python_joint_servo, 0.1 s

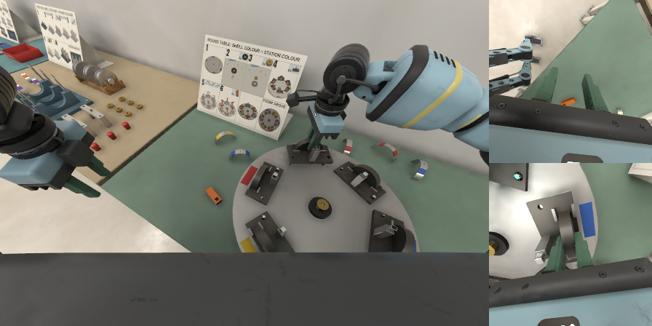R joints 112 41 -82 101 -92 96 150, 512 -198 956, 0 -1 -100, 100 0 0, 16. L joints 133 74 -94 134 101 -95 -27, 354 313 1008, 1 1 -100, 100 4 1, 40. Torso joints 416. Base. Head 0 54. Camera 182 0 1313, 59 0 -81, 0 -100 0
right.servo_j([1.952, 0.709, -1.435, 1.759, -1.608, 1.676, 2.614])
right.gripper.move(0.016)
left.servo_j([2.314, 1.291, -1.645, 2.343, 1.769, -1.666, -0.473])
left.gripper.move(0.040)
torso.move(0.416)
base.move(0.000, 0.000, 0.000)
head.move(-0.002, 0.944)

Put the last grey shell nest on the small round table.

right.servo_j([1.952, 0.709, -1.434, 1.758, -1.607, 1.676, 2.609])
right.gripper.move(0.000)
left.servo_j([2.314, 1.292, -1.645, 2.344, 1.768, -1.666, -0.473])
